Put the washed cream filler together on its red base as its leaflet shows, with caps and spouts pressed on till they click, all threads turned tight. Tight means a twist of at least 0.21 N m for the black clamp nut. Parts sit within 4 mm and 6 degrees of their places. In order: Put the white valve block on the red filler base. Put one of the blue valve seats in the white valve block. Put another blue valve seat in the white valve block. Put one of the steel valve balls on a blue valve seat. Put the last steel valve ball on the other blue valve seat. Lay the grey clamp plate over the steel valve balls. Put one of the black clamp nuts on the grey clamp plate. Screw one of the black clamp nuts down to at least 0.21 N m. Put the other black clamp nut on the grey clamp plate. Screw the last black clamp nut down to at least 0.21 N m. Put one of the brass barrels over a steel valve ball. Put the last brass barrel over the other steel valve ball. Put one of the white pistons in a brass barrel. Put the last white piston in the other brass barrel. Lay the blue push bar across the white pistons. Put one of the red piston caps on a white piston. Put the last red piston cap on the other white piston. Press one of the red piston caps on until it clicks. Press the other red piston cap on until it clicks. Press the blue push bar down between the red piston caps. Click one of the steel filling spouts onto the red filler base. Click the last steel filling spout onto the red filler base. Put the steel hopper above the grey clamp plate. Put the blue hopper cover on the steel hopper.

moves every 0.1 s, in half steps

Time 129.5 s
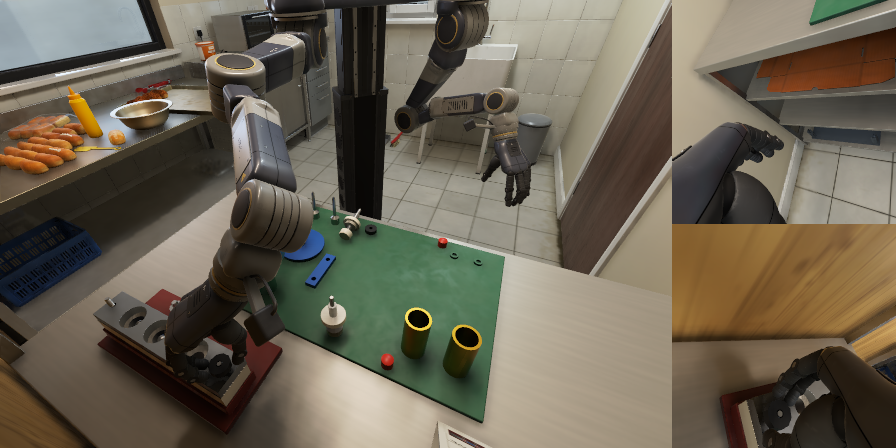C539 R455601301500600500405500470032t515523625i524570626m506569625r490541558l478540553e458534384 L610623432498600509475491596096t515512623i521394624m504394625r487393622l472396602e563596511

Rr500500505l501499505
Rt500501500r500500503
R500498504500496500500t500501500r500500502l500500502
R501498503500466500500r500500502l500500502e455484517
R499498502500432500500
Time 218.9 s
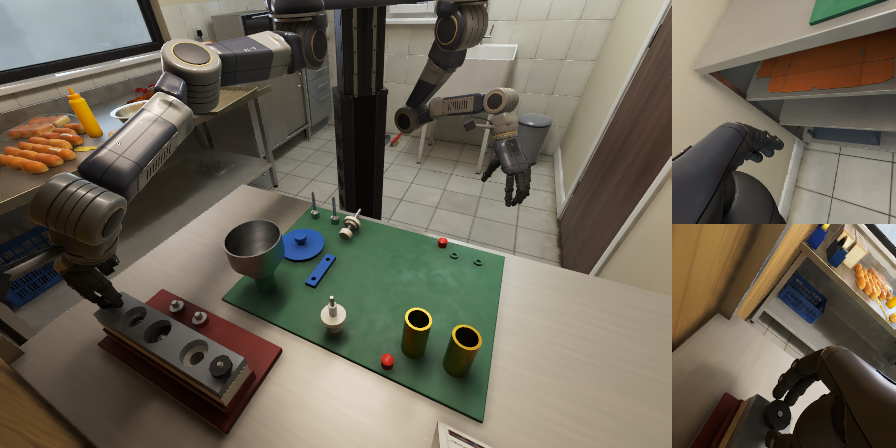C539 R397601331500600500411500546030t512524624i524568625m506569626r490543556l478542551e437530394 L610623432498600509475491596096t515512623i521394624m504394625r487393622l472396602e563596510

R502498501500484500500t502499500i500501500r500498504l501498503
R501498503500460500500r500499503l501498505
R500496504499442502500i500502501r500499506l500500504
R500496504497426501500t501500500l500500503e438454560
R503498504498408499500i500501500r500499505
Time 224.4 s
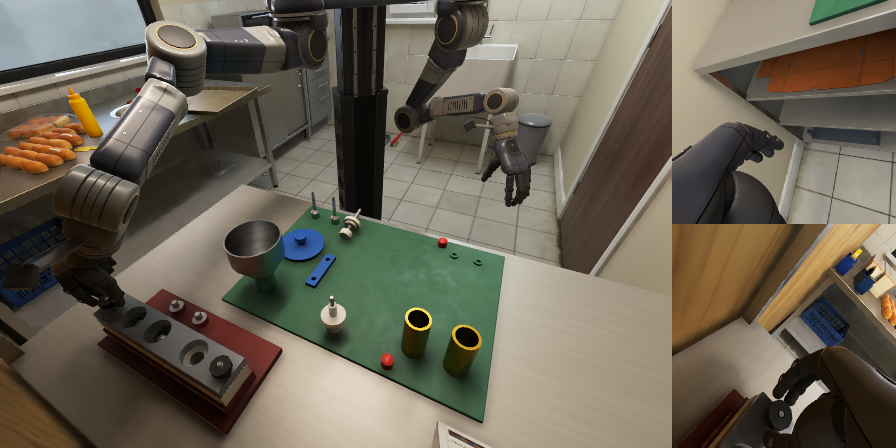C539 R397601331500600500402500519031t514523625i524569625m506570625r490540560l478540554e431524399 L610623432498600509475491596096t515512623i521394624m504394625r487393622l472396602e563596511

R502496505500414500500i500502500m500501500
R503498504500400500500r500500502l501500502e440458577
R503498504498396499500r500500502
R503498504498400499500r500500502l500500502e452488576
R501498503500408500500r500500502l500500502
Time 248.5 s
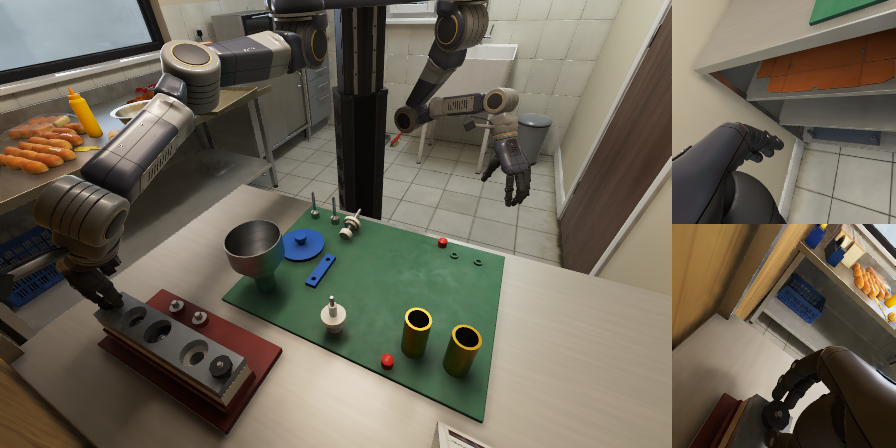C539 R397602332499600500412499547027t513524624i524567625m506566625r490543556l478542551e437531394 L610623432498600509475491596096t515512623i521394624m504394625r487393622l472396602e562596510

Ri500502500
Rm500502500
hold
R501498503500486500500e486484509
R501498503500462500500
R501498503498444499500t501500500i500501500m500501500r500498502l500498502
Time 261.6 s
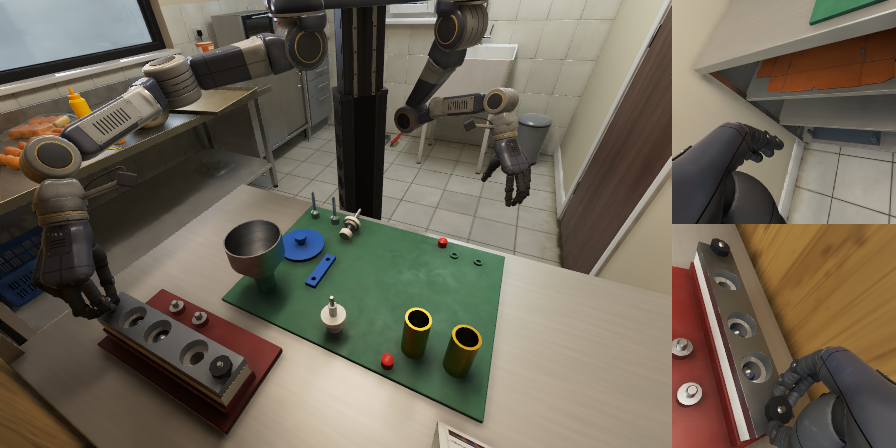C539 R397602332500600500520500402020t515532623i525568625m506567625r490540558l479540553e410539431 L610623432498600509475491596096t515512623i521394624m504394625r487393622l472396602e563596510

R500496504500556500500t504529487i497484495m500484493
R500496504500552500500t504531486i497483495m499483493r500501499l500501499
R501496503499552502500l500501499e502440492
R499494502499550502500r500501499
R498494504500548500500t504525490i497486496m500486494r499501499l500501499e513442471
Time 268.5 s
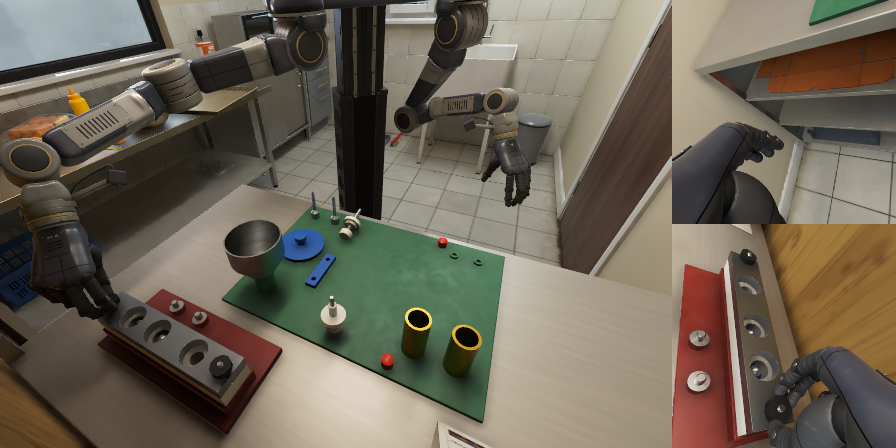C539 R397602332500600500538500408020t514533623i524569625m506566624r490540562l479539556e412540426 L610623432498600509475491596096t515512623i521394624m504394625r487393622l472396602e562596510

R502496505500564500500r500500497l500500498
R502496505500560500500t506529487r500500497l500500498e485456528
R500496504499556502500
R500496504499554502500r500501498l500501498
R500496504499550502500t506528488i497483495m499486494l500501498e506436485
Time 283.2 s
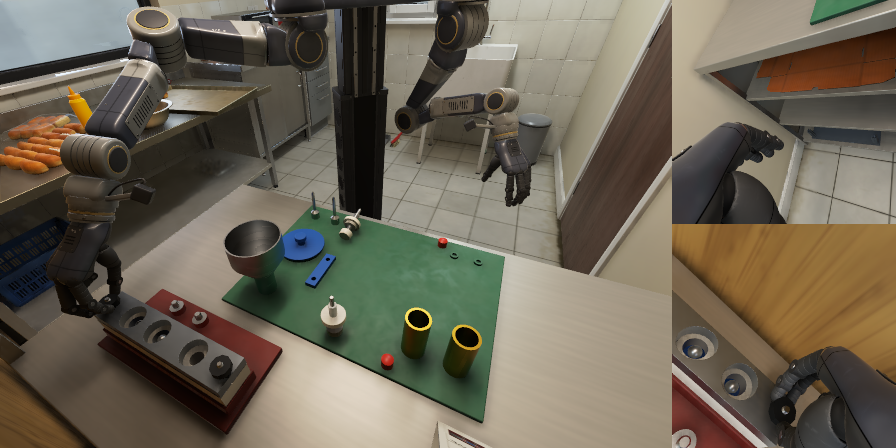C539 R399602332502600500465500407017t505535622i525564624m506570625r490540559l479540554e410520430 L610623432498600509475491596096t515512623i521394624m504394625r487393622l472396602e563596510

R489494503501536503500t518528487l500501498e515466476
Rt520529487r500501498l500501498
Rt521529487
Rt522529486r499501498l500501499
Rt519526489i497490496m500484494r500501499
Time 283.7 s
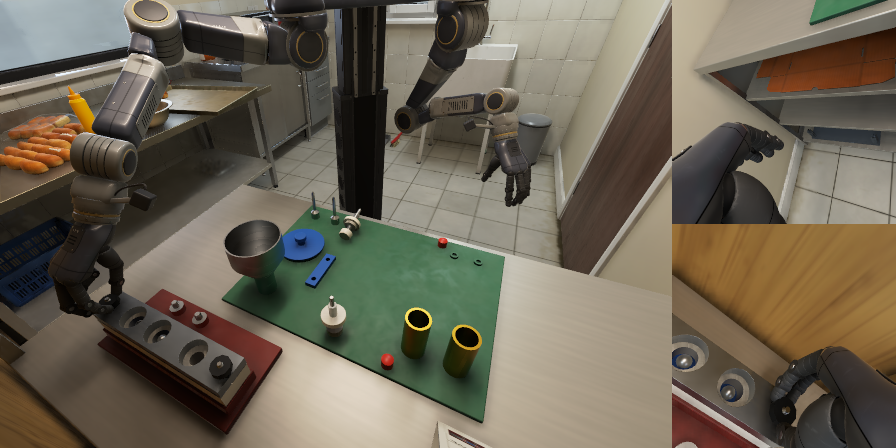C539 R399602332501600499456500410017t505535622i525564624m506571625r490542556l478542551e412516427 L610623432498600509475491596096t515512623i521394624m504394625r487393622l472396602e563596510

Rt508511497i498496499m500493498
Rt499500500i499500500m499500500r500499501l500499501
Rt499498500i499502500m499502500r500499501
Rt500497500i499503500m500503500
Rt501496500i500504500m500503500
Rt504489501i499506500m500505500r500500503l501499502
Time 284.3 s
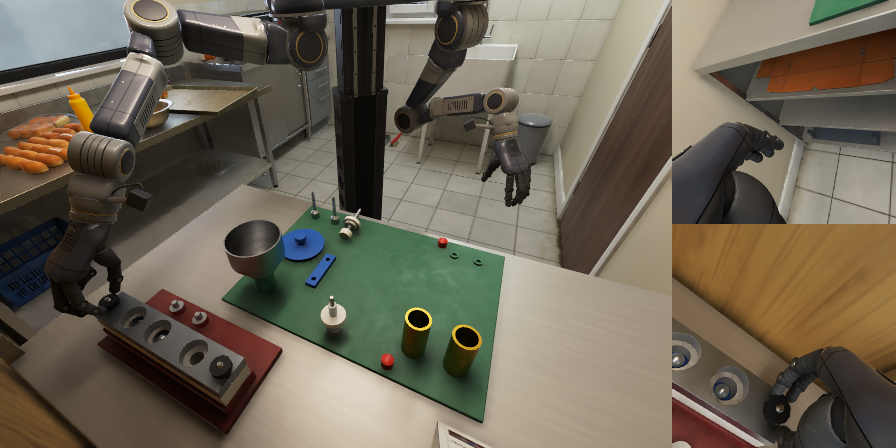C539 R398602333501600500454500411025t504532622i526569625m506574625r490541557l478541552e412516427 L610623432498600509475491596096t515512623i521394624m504394625r487393622l472396602e563596510

Rt507489502i498506500m500502500r500500504l501498503
Rt508492502i498506500m500499500r500499503l501499505
Rt506496501i498502500m500496500r500500502
Ri499499500r500500502l500500503
Rt502499500r500500502
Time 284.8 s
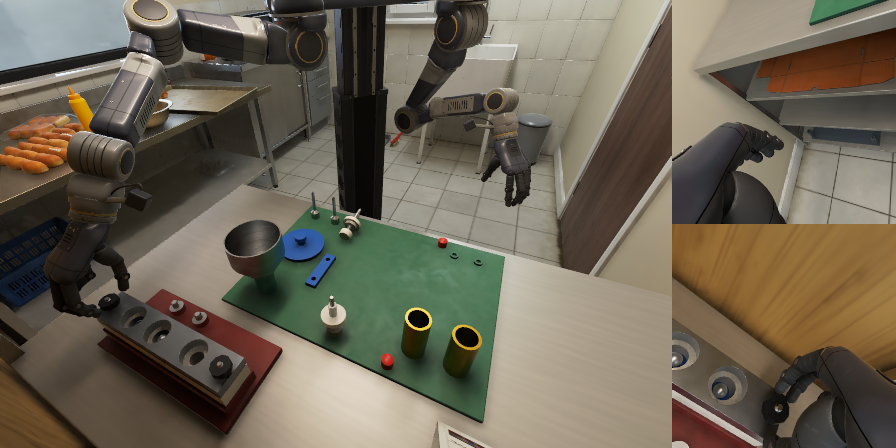C539 R397602333500600500454500411039t514520624i523575625m506573625r490540562l479539558e412516427 L610623432498600509475491596096t515512623i521394624m504394625r487393622l472396602e563596510

Ri500498500r500500502l500500502
Rt501500500r500500502
Rr500500502
Rr500500502
R501488503
R501474503
R513452500
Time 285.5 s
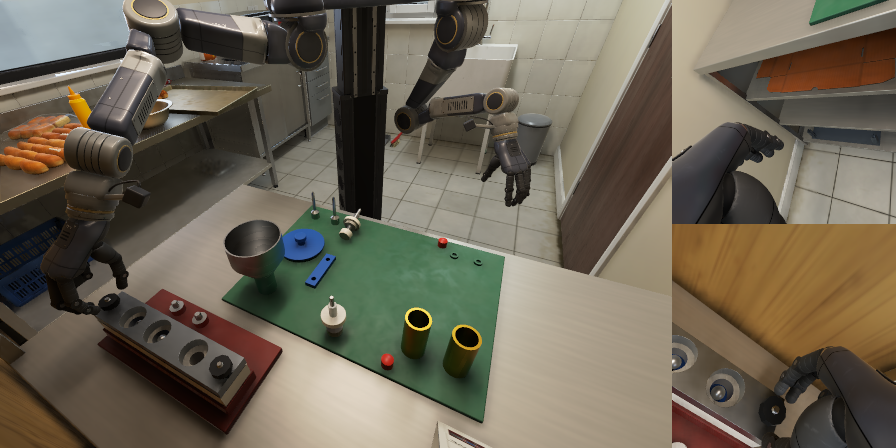C539 R397599333500600500454500411038t515520624i523573625m506573625r490540566l479539559e412514428 L610623432498600509475491596096t515512623i521394624m504394625r487393622l472396602e563596510

R531438501500498500500
R558440497500494500500e501480512
R582454494500490500500e496502507
R598472491500488500500e497512496
R603484490500488500500t500497500i500503500m501504500e504508484
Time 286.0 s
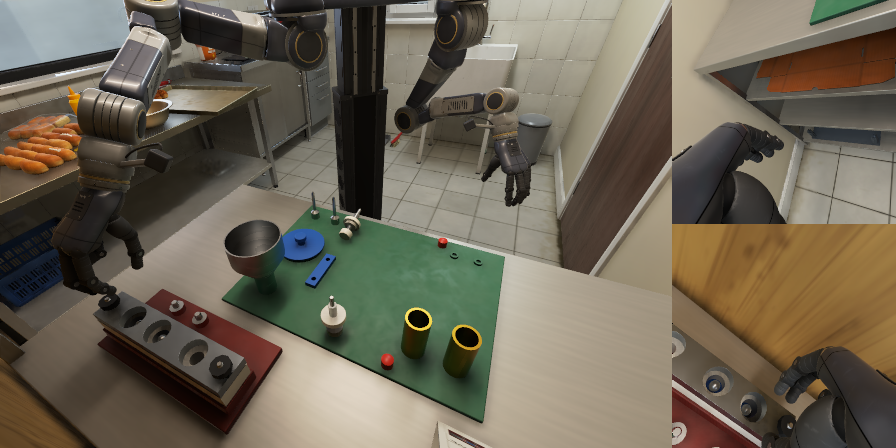C539 R414586331500600500460500408038t515520624i523573625m506573625r490540566l479539559e412511429 L610623432498600509475491596096t515512623i521394624m504394625r487393622l472396602e563596510

R608492490500488500500t500492500i500508500m501508500e512498473
R610496489500488500500e512508470
R609498491500488500500e512518465
R609500491500486500500e517512459
R609500491500486500500e526502452
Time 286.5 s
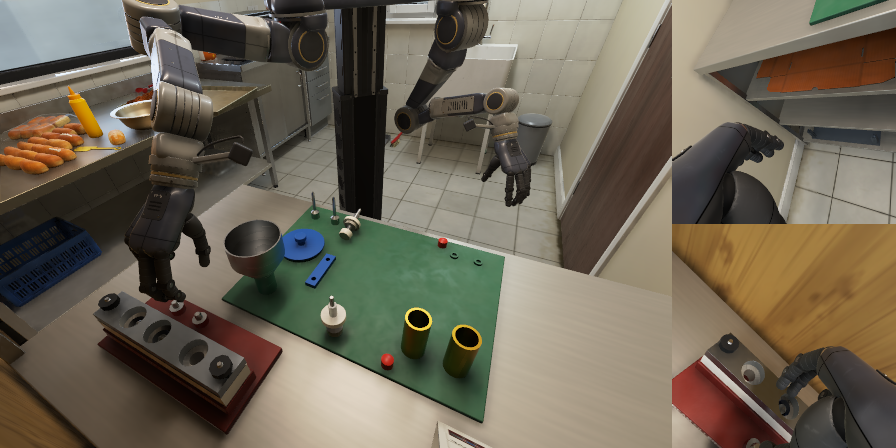C539 R441586328500600500469500405053t515513624i523581625m507581625r490540566l479539559e416513421 L610623432498600509475491596096t515512623i521394624m504394625r487393622l472396602e563596510

R609500491501488498500e529504450
R609502491501488498500e530522448
R608502490500488500500e533528447
R607500492500488500500e540518447
R608500492498488499500e547510446
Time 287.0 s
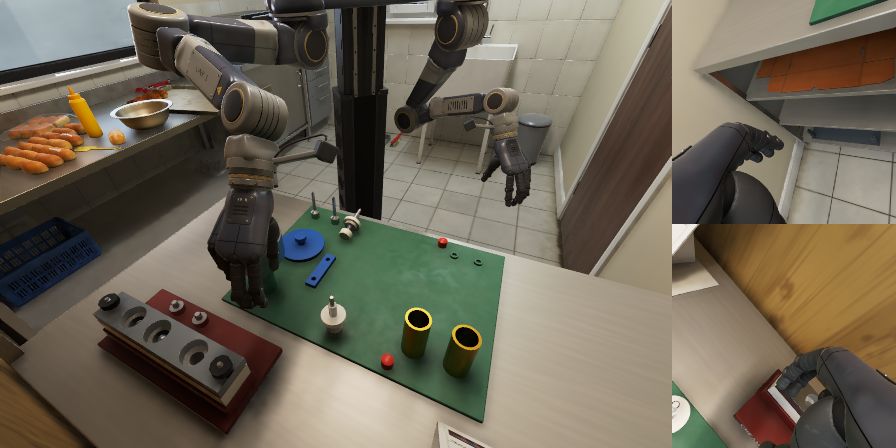C539 R473587324500600500482500402053t515513624i523581625m507581625r490540566l479539559e425517406 L610623432498600509475491596096t515512623i521394624m504394625r487393622l472396602e563596510

R609500491498486499500e551508448
R608498490500486500500e558508447
R608500490500488500500e564508448
R609500491500488500500e567508452
R607504492500488500500e569512456
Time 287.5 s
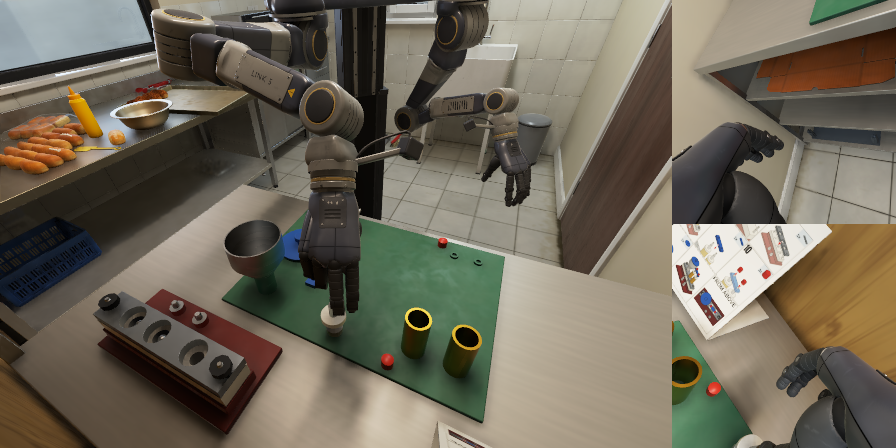C539 R503587321500600500494500400053t515513624i523581625m507581625r490540566l479539559e441519392 L610623432498600509475491596096t515512623i521394624m504394625r487393622l472396602e563596510

R605508491498488499500e571512461
R595518492498490499500
R581528493500490500500
R552532496
R522528501
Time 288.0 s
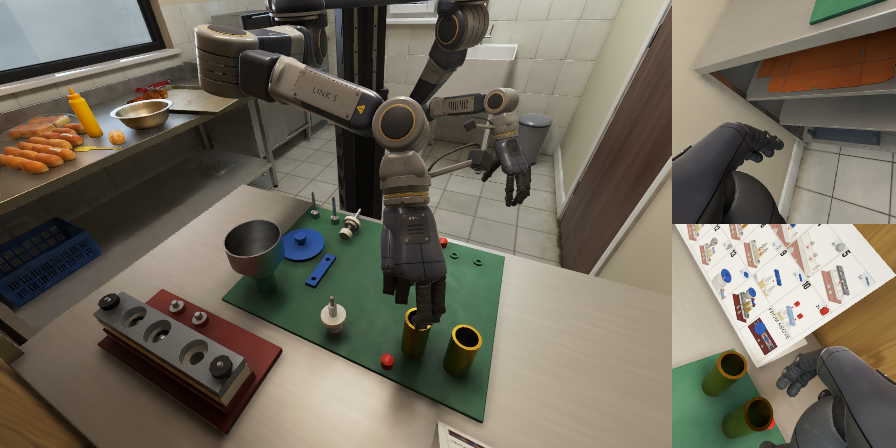C539 R526593318500600501503501400053t515513624i523581625m507581625r490540566l479539559e458524384 L610623432498600509475491596096t515512623i521394624m504394625r487393622l472396602e562596510

R504516502498498499500
hold
hold
hold
R501508498
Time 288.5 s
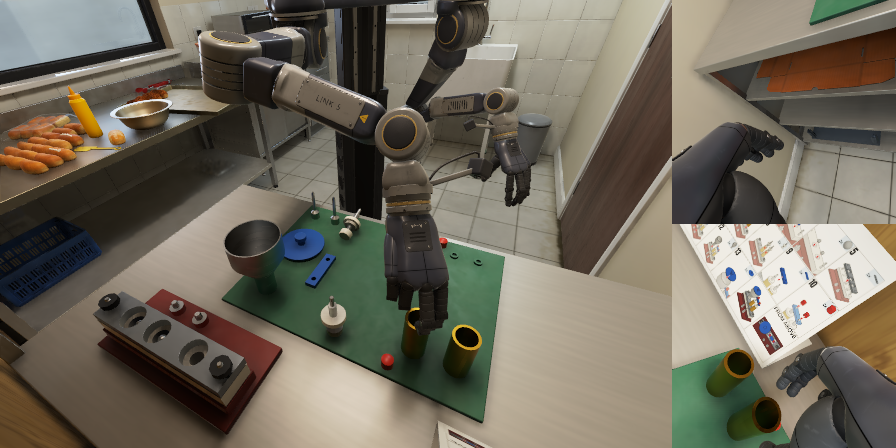C539 R526595318500600500504500400053t515513624i523581625m507581625r490540566l479539559e458526384 L610623432498600509475491596096t515512623i521394624m504394625r487393622l472396602e562596511

R501518494
R502532496e511514497
R501540498e514516494
R500534500
R499522502
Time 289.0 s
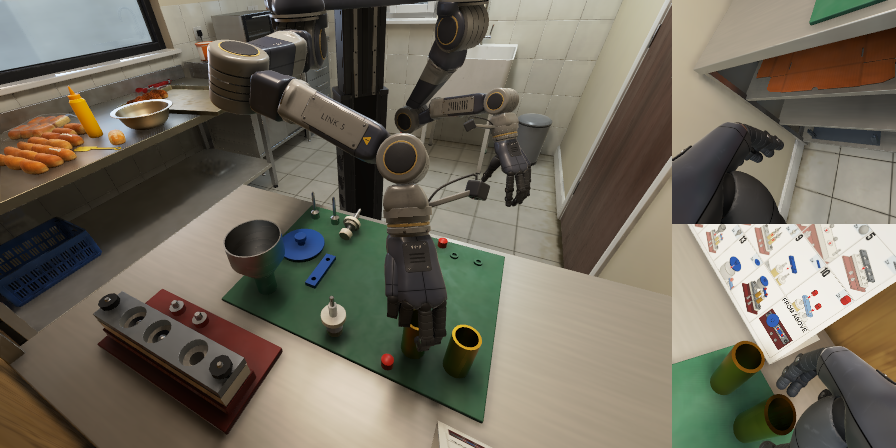C539 R527604317500600500504500400053t515513624i523581625m507581625r490540566l479539559e460530383 L610623432498600509475491596096t515512623i521394624m504394625r487393622l472396602e563596510

R501510503
hold
hold
R499498502t500506500i500496500m500496500
Rt500513500i500488500m500488500
Rt500513500i500488500
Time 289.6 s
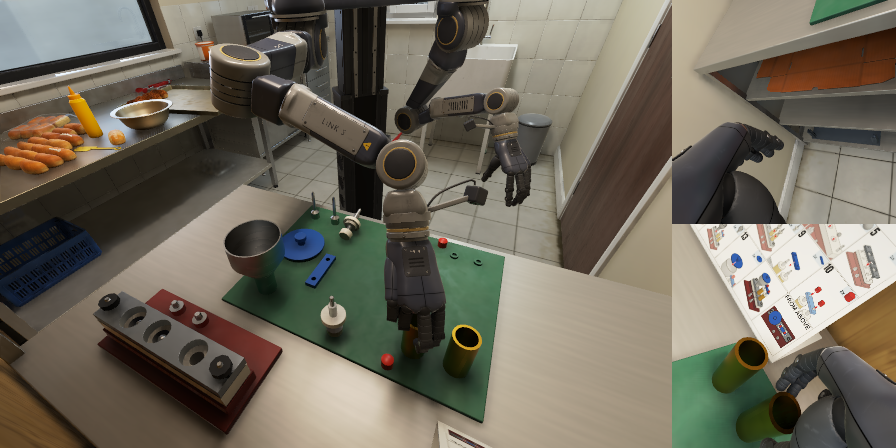C539 R527605317500600500504500400043t515518624i523576625m507576625r490540566l479539559e460531383 L610623432498600509475491596096t515512623i521394624m504394625r487393622l472396602e563596510

Rt501501500i500500501m499500500
Rt501508499i500499500m499499499r500500499l500500499
Rt502517496i499494499m499494498r500500497l500500497
Rt502523494i499490498m500490497l501500497
Ri499490497r500500497
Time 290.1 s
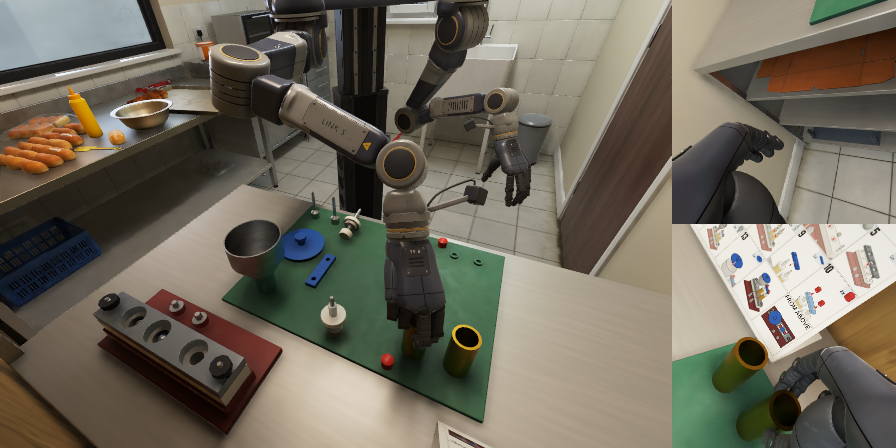C539 R527605317500600500504500400033t515524624i523573626m506572625r491540563l479539557e460531383 L610623432498600509475491596096t515512623i521394624m504394625r487393622l472396602e563596510

Rt501522494i499487497m500487497r500500497l501501498
Rl500500498
Rr499500497l500500498
R499496502t501520495i499490498m500491497r499500497l500500498
R499486502t501516496i499492499m500493498l500501498
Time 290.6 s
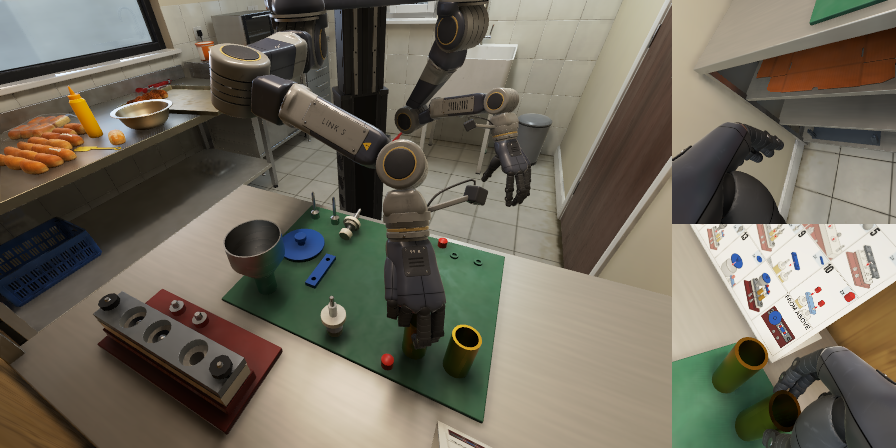C539 R527605317500600500504500400032t515524624i524571625m506571625r490540559l479540554e460531383 L610623432498600509475491596096t515512623i521394624m504394625r487393622l472396602e563596510

R499470502r500501498l500501498
R492444502t501519495i499491498m500491497r500501498l500501498
R478424504t501521494i499489497m500490496e478462507
R451424503t502523493i498488497m500489496r500501499l500501499e460456515
R425438505e441464525
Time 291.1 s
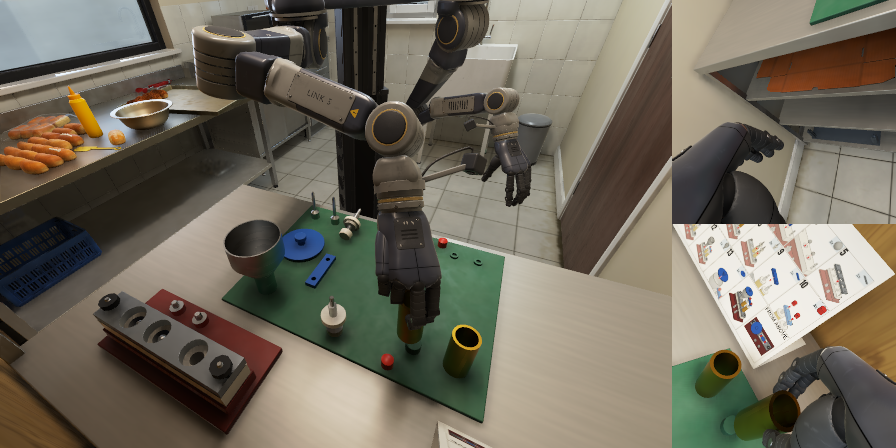C539 R521591317500600500504500400032t515524624i524571625m506571625r490541557l478541551e454523385 L610623432498600509475491596096t515512623i521394624m504394625r487393622l472396602e562596510

R407456504r500502499e430478533
R401468503e429482539
R396478503e432488543
R396480503e434494546
R393484504e438498548
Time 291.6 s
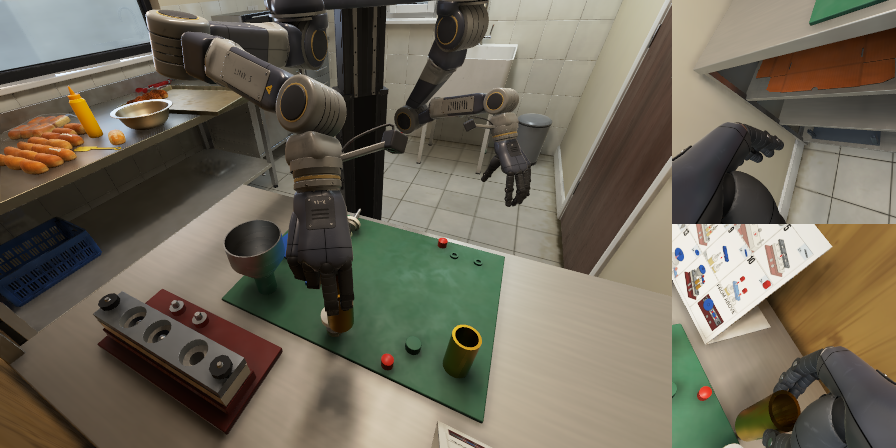C539 R494583318500600500504500400032t515524624i523571625m506571625r490543556l478542551e435518397 L610623432498600509475491596096t515512623i521394624m504394625r487393622l472396602e562596510

R393486504e444498549
R393486504e452500547
R394484502e457502547
R394484502e459510546
R393486504497500501500e464508546
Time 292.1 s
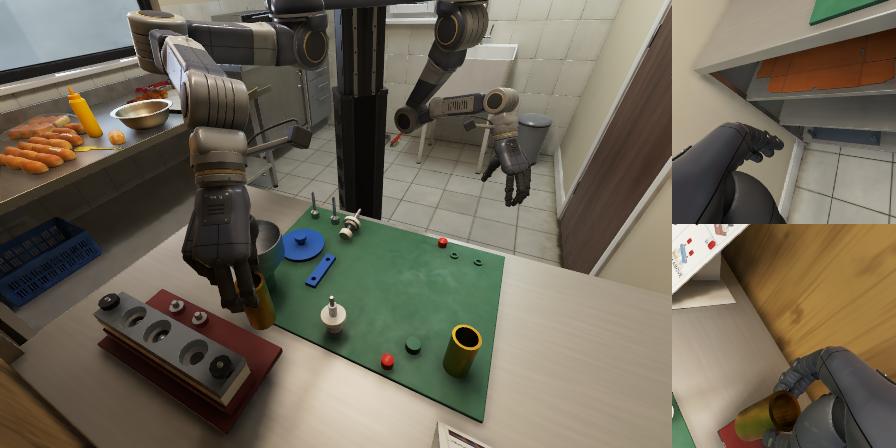C539 R464580318500600500504500400032t515524624i523571625m506571625r490543556l478542551e421519411 L610623432498600509475491596096t515512623i521394624m504394625r487393622l472396602e563596510

R393486504e469512540
R393486504e475516534
R395488505e479516530
R398494504e484520525
R407506504e489522517
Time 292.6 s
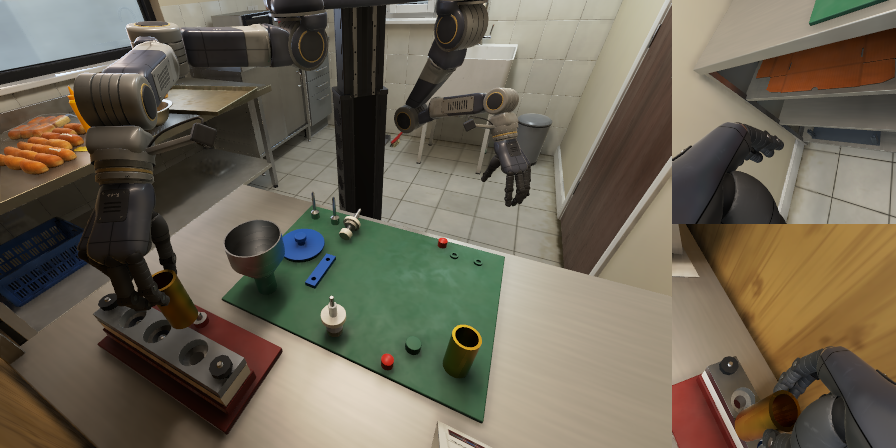C539 R435578318500600499504499400032t515524624i523571625m506571625r490543556l478542551e414523421 L610623432498600509475491596096t515512623i521394624m504394625r487393622l472396602e563596510

R423518504
R455524503
R483522502
R498512504
hold
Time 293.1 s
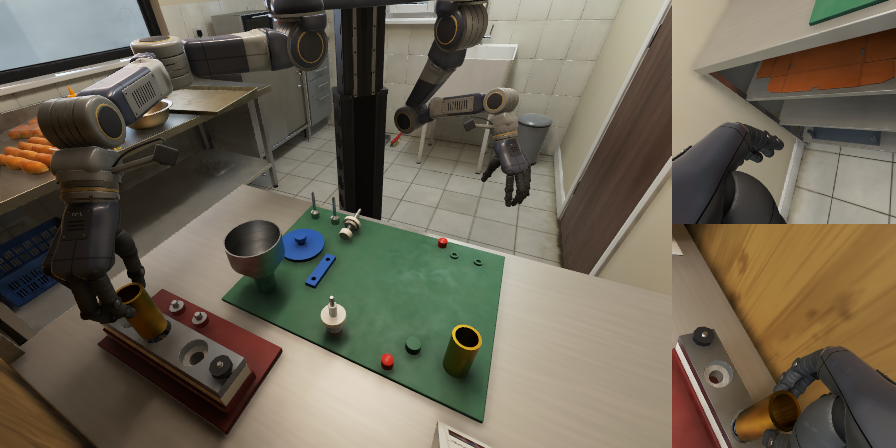C539 R423585318500600499504499400032t515524624i523571625m506571625r490543556l478542551e413529422 L610623432498600509475491596096t515512623i521394624m504394625r487393622l472396602e563596510

hold
hold
R504502502
R504510502499500502500
R504512502
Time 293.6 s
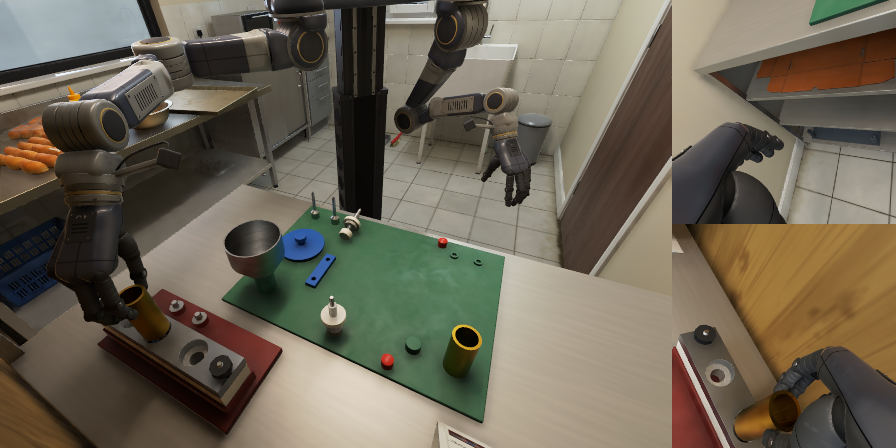C539 R424586318500600499504499400032t515524624i523571625m506571625r490543556l478542551e413530422 L610623432498600509475491596096t515512623i521394624m504394625r487393622l472396602e563596510

R503508504499500502500
R503502504
hold
hold
hold
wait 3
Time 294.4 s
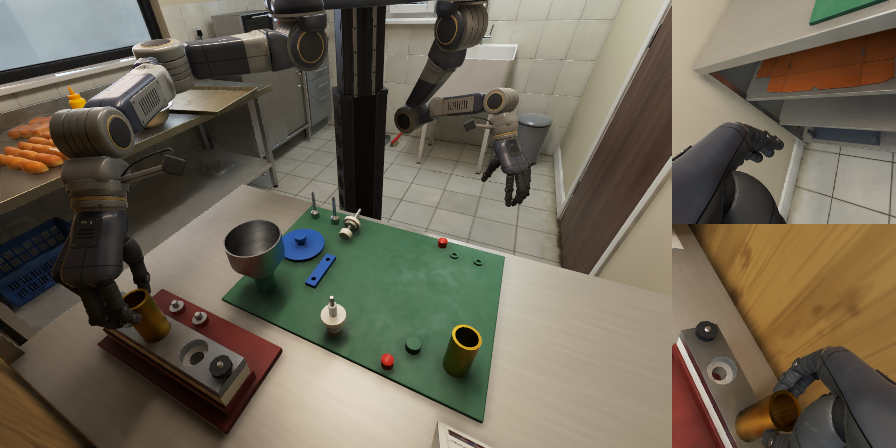C539 R424588318499600499504499400032t515524624i523571625m506571625r490543556l478542551e413531422 L610623432498600509475491596096t515512623i521394624m504394625r487393622l472396602e563596510

R503502504
R503508504
R501510503
R502510501t501518495i499491498m499491497
Rt500506499i500497499m500497499
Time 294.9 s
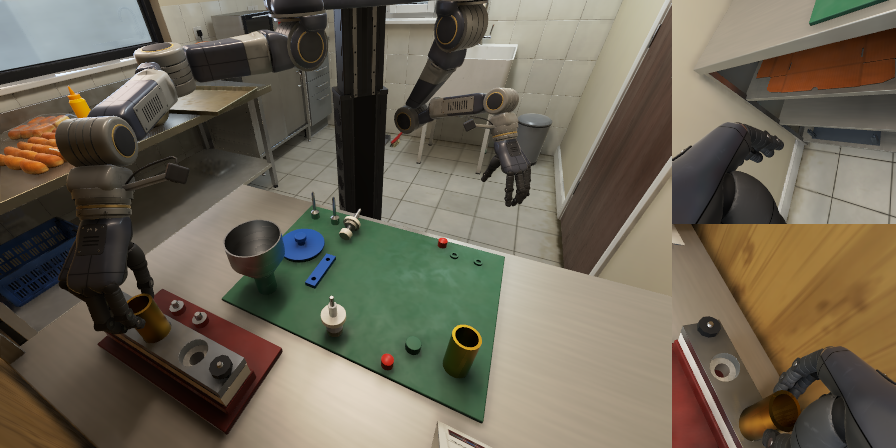C539 R424591318499600498504499400033t515524624i523571625m506571625r490543556l478542551e413532422 L610623432498600509475491596096t515512623i521394624m504394625r487393622l472396602e563596510

Rt500499500i500501500m500501500
Rt500498500i500502500m501502500
R501498503t500497500i500503500m500503500
Rt500496500i500504500m500504500
Rt500491500i500508500m500509500r500498504l501498502
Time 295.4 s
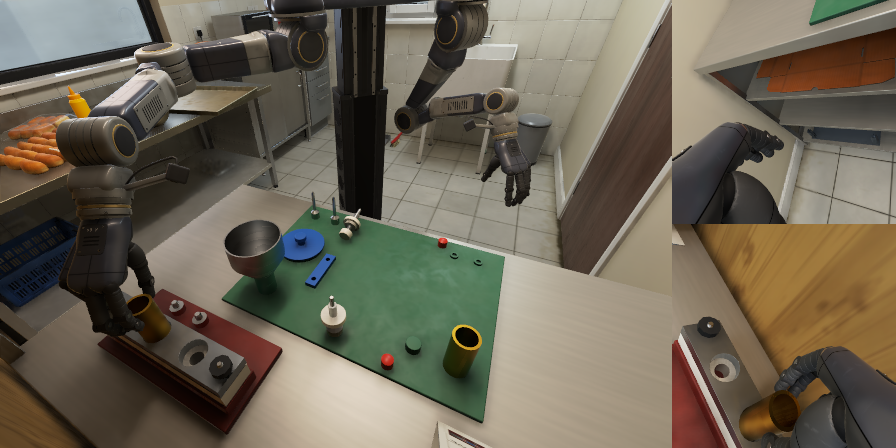C539 R424591318499600498504498400042t515519624i524576625m506576625r490543556l478542551e413532422 L610623432498600509475491596096t515512623i521394624m504394625r487393622l472396602e563596510

Ri500506500m500506500r500499504l500499503
Rm500504500r500498507l501498506
hold
Rr500500503l500500502
Rr500500502l500500502
Rr500500502
hold
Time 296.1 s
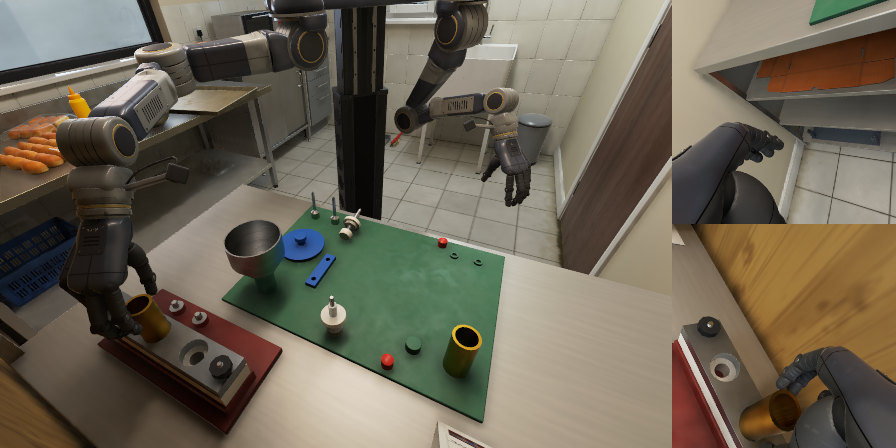C539 R424591318499600498504499400054t515512624i524581625m506581625r490540565l479539558e413532422 L610623432498600509475491596096t515512623i521394624m504394625r487393622l472396602e563596510

Rr500500502l500500501
R501496503r500500501
R501484503
R503470504e499480497
R510462503e500474496
R520462501e502478496
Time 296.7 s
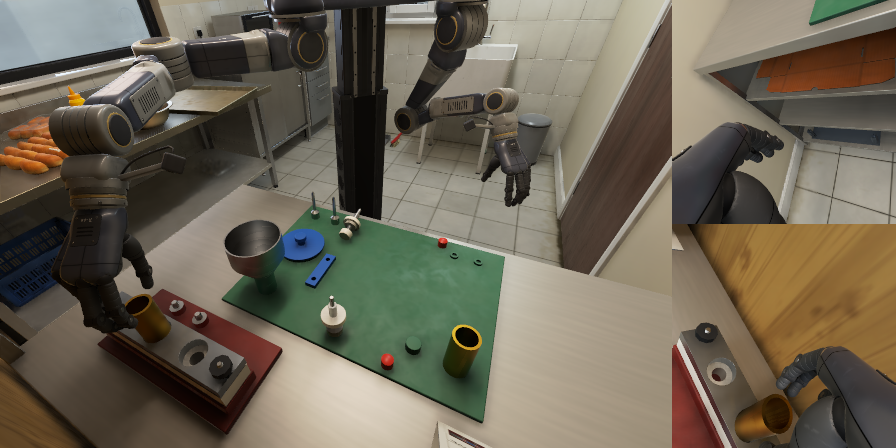C539 R424586318499600499504499400054t515512624i524581625m506581625r490540566l478539559e413529422 L610623432498600509475491596096t515512623i521394624m504394625r487393622l472396602e563596510

R548472499500498500500e506480489
R577490496500494500500e510484481
R599500494500492500500e516488470
R608506494500494500500e520488467
R612508494500494500500e525488461
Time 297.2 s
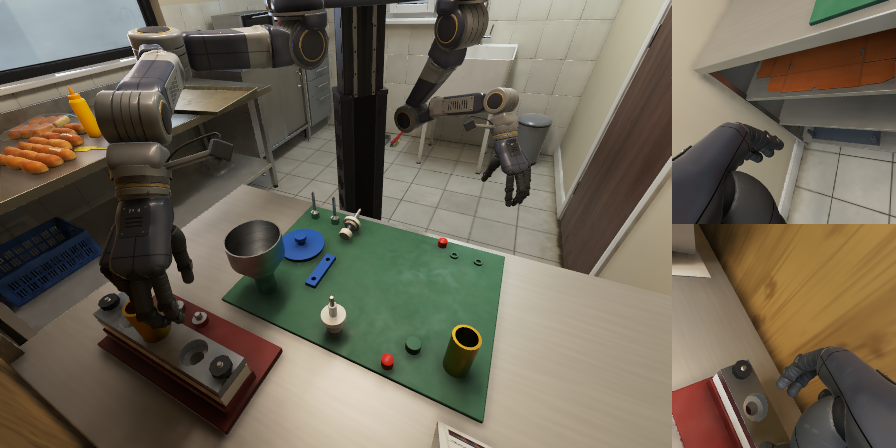C539 R445584317499600499509499400054t515512624i524581625m506581625r490540566l478539559e416524417 L610623432498600509475491596096t515512623i521394624m504394625r487393622l472396602e562596510

R610508493500494500500e531492455
R610506493501494498500e535498453
R610506493501492498500e540496451
R610508493500492500500
R610508493500494500500
